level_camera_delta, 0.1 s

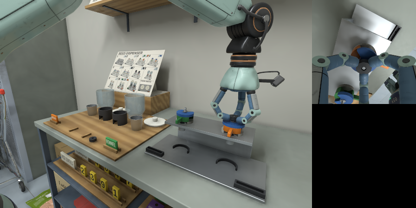R 223 163 420, 0 100 0, -66 0 -76, 21, tips 0 -19 132, 16 9 132, -16 9 132. Base. Camera 311, 0 26 96, 100 0 0

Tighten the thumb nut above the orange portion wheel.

R499499501500535500485t500508496i489495493m511493493 B500500500
